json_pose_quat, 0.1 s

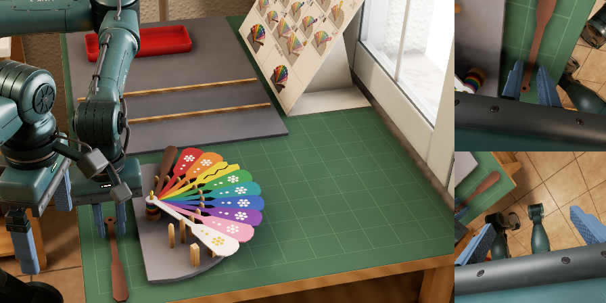R 385 -158 196, 0 0 -100, 0 -100 0, 110. L 393 51 23, 0 0 -100, -93 -37 0, 22. Base. Camera 715 -800 808, -12 81 -58, 99 15 0
{"right": {"position": [0.385, -0.158, 0.196], "rotation": [0.001, -1.000, 0.000, 0.000], "gripper": 0.110}, "left": {"position": [0.393, 0.051, 0.023], "rotation": [0.001, -0.828, 0.561, -0.001], "gripper": 0.022}, "base": [0.000, 0.000, 0.000]}

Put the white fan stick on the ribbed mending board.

{"left": {"position": [0.394, 0.051, 0.063], "rotation": [0.001, -0.829, 0.559, -0.001]}}
